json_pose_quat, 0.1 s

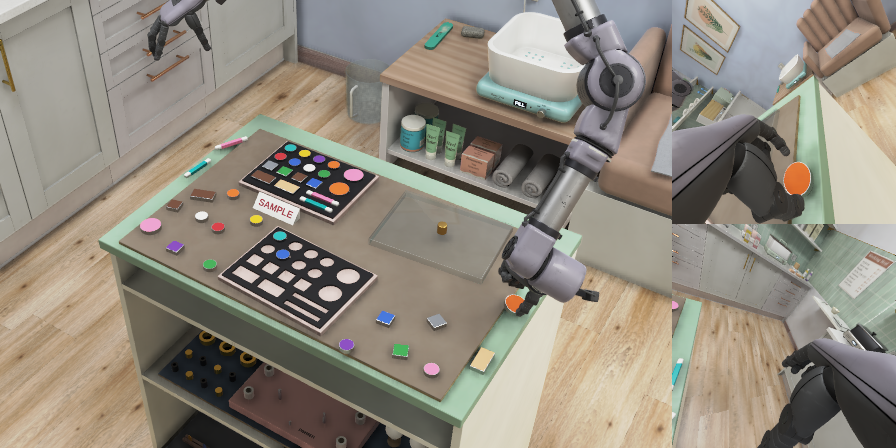R 544 -327 210, 0 0 -100, 100 0 0, 96, tips 15 -12 123, 26 105 124, 5 106 125, -16 106 122, -40 102 103. L 49 474 39, 16 -19 -97, 35 93 -13, 33, tips 15 -13 124, 23 -80 125, 5 -43 74, -11 -40 66, -27 -38 59. Base. Camera 725 1492 1222, -22 -73 -65, -96 29 0
{"right": {"position": [0.544, -0.327, 0.210], "rotation": [0.000, 0.707, 0.707, 0.000], "gripper": 0.096, "thumb": [0.015, -0.012, 0.123], "index": [0.026, 0.105, 0.124], "middle": [0.005, 0.106, 0.125], "ring": [-0.016, 0.106, 0.122], "little": [-0.040, 0.102, 0.103]}, "left": {"position": [0.049, 0.474, 0.039], "rotation": [0.094, 0.171, 0.977, -0.082], "gripper": 0.033, "thumb": [0.015, -0.013, 0.124], "index": [0.023, -0.080, 0.125], "middle": [0.005, -0.043, 0.074], "ring": [-0.011, -0.040, 0.066], "little": [-0.027, -0.038, 0.059]}, "base": [0.000, 0.000, 0.000]}

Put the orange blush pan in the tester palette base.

{"left": {"position": [0.050, 0.474, 0.036], "index": [0.023, -0.079, 0.126], "middle": [0.005, -0.044, 0.073], "ring": [-0.011, -0.040, 0.065], "little": [-0.027, -0.037, 0.059]}}
